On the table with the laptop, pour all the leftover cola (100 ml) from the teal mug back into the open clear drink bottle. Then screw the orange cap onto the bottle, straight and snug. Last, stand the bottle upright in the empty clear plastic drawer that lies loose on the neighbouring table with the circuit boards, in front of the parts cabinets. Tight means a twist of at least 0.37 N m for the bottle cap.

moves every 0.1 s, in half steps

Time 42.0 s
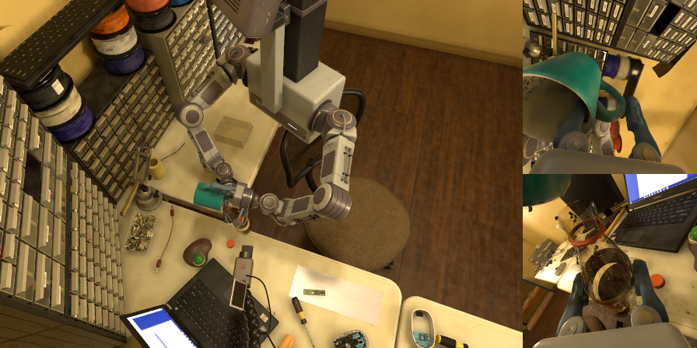C557 R470780381524520405409540486058e431723458 L454734388404486522514401496041e543701358

R491500518500498507500 L454496510489502452500
R481500535502494513500 L458500507487500441500
R475502553502492520500 L468506499483498431500
R464504572504488528500 L488516488482492421500
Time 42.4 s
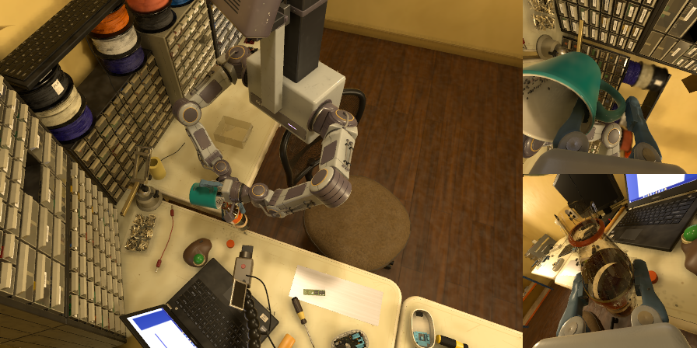C557 R468780386525523406407534484058e429720460 L448734389404516524484401502041e540684361

R456506588504486535500 L507526474483486412500
R449506600505484538500 L528538458486472407500
R449506604504484540500e459458545 L545548445489460407500
R452506595504486535500e464464544 L559560437493452411500
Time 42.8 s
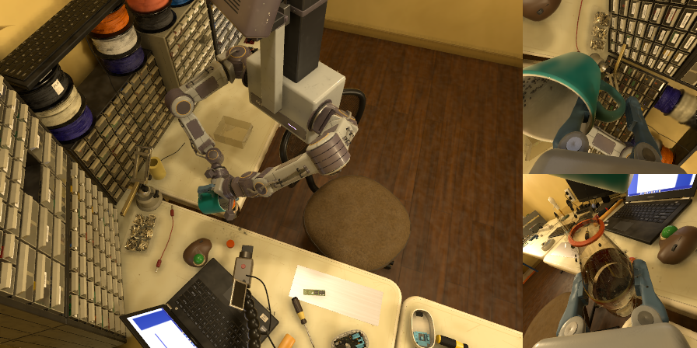C557 R461781401527531409404516477058e423714465 L450740385422561512439421505041e536663373

R460504581505488531500 L567572435498448415500
R471504560503490523500 L577586434503446418500
R480502541501492517490 L585600437507446418500
R487502525 L588610443513450424500
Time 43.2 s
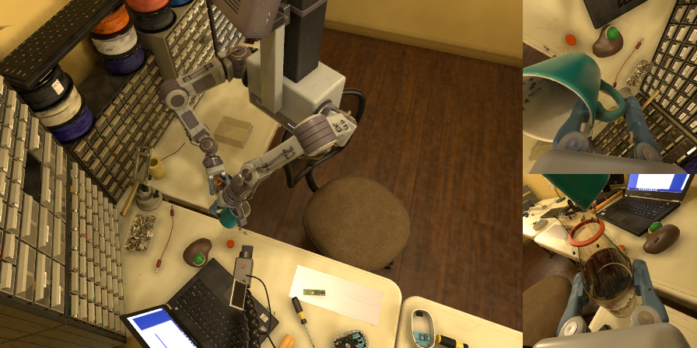C557 R456782412527537411404503472058e420710470 L461753374456590495412456484041e528659381

L589614449517454433500
L589618453518456443500
L590624456519456453500
L589626458516456465500
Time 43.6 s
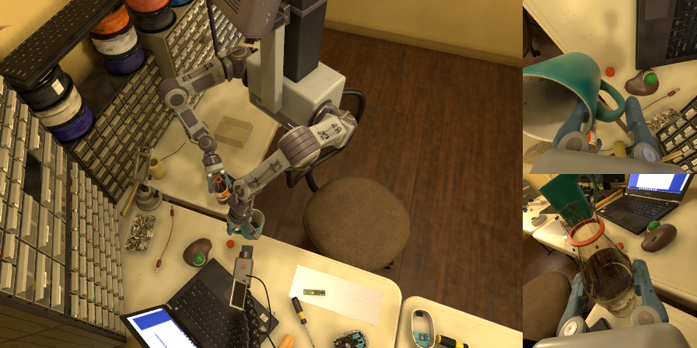C557 R455782414527537411404500471058e419710471 L475771366489599497410489458041e519670378

L586626458512458477500
L577616458506464487500
L564604459501472494500
L547584465501480498500
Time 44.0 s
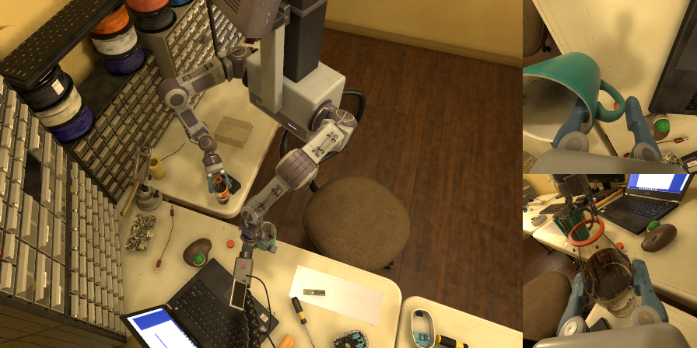C557 R455782414527537411404500471057e419710471 L487790359500600501420500440041e519684371

L532568470500486500500
L518548478
L508532486
L502518492
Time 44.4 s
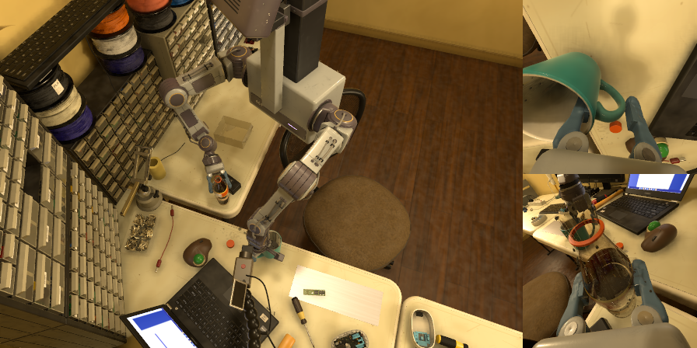C557 R455782414527537411404500471057e419710471 L492800355499600501424500435041e520692368

L499512497501500498522
hold
hold
hold
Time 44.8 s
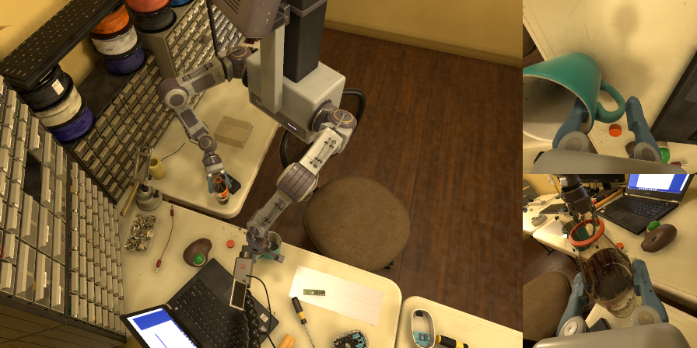C557 R455782414527537411404500471057e419710471 L492801355500600501424501435047e519693369

hold
hold
hold
hold
